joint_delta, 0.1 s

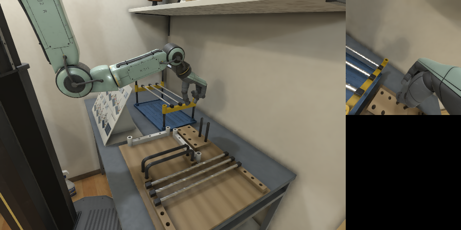R joints -15 2 107 8 -70 -8, 564 178 202, 2 6 -100, 92 39 4, 13, tips 20 33 148, 20 79 151, 8 53 90, -13 48 80. Torso joints 801. Base. Camera 365 -568 524, 13 88 -46, 99 -12 5

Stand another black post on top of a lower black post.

R527516445470548515501t500500500i500501500m500500500r500500500 B500500500
